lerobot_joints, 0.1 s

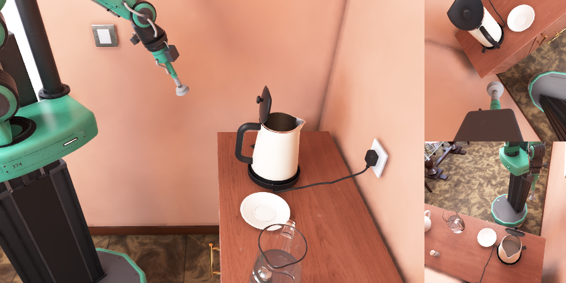R joints -75 12 4 111 1 30 63, 186 473 294, 9 37 -93, 22 -91 -34, 40. Torso joints 815. Camera 915 -125 795, -57 57 -60, 71 70 -1
{"j1.pos": -74.8, "j2.pos": 12.2, "j3.pos": 3.9, "j4.pos": 111.5, "j5.pos": 0.6, "j6.pos": 30.1, "j7.pos": 62.6, "grip.pos": 100, "t1.pos": 815.2}

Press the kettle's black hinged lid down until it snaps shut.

{"j1.pos": -70.2, "j2.pos": 13.2, "j3.pos": 5.0, "j4.pos": 110.5, "j5.pos": 1.1, "j6.pos": 21.6, "j7.pos": 62.1, "grip.pos": 100, "t1.pos": 815.2}
